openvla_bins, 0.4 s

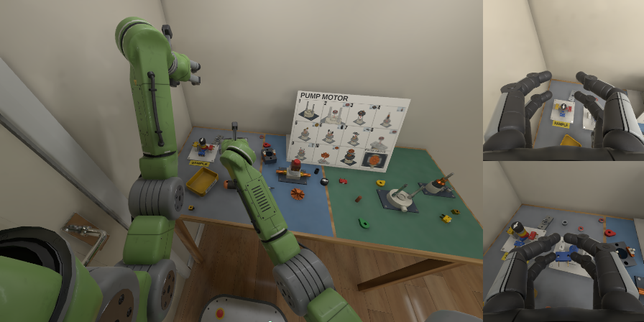R -30 -66 727, -8 -24 97, 100 -7 7, 3, tips 18 -12 144, 18 8 142, -18 19 146, -18 -20 146. L -182 -272 595, 1 -23 97, 100 1 0, 36, tips 18 26 147, 18 -26 146, -18 -27 146, -18 27 147. Base. Camera 630, 0 -67 -75

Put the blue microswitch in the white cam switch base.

142 137 161 126 159 161 6 128 128 128 128 128 128 128 128 128 128 128 128 128 128 128 128 128 128 74 128 128 128 128 128 128 128 128 128 128 128 128 128 128 128
